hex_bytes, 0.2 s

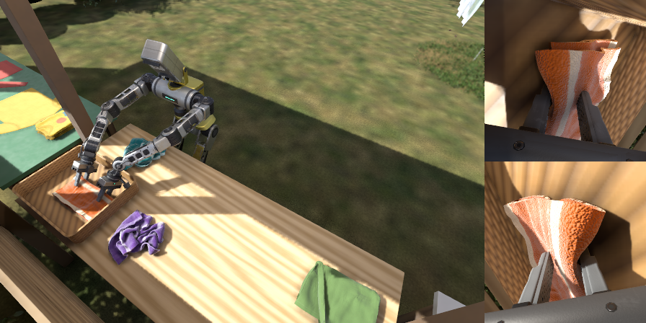R -802 1099 760, -31 69 -66, 37 72 58, 31. L -654 1100 672, -46 70 -56, -37 -72 -59, 30. Base. Camera 1936, 4 75 66, 100 -6 0

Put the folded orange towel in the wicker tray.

7FD7DB7FB7DA7FD80AB8E7FB8297FE8198037FDB9D800800800
